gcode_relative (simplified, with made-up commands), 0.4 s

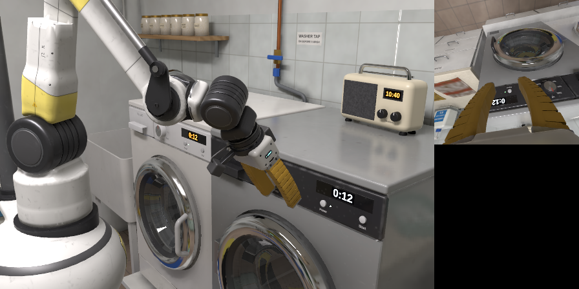R 394 -328 1115, 57 1 -82, -1 100 0, 54. Camera -195 -900 1459, 57 77 -28, 80 -60 0

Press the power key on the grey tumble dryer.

G91 G1 X-6.6 Y0.1 Z5.2 A0.1 B0.0 C0.0 S111.0
